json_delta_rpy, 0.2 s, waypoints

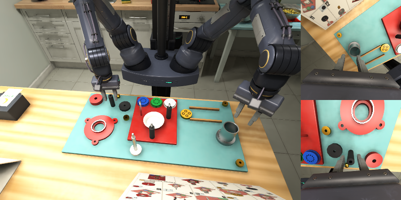R 396 -209 928, 0 0 -100, 16 -99 0, 39. L 547 317 1043, 0 0 -100, -61 -79 0, 36. Base. Camera 912 59 1495, -67 -10 -73, -12 99 -3

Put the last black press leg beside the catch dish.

{"right": {"position": {"x": 0.1, "y": 0.2, "z": 0.4}, "rotation": {"roll": -0.5, "pitch": -0.1, "yaw": 0.0}, "grip": 0.00}, "left": {"position": {"x": 0.0, "y": 0.0, "z": -0.1}}, "base": {"forward": -0.1, "left": -0.1, "turn_left": 0.0}}
